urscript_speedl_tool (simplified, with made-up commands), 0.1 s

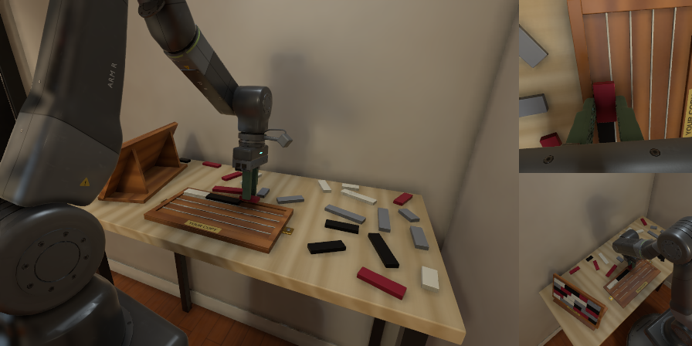R -26 293 600, -6 99 -14, -39 -15 -91, 23. Base. Camera 342, 0 37 93, 100 0 0

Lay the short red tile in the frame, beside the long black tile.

speedl(in_tool([0.000, 0.000, 0.000, 0.00, 0.00, 0.00]), a=5)
rq_move(222)
set_base([0.000, 0.000, 0.00])
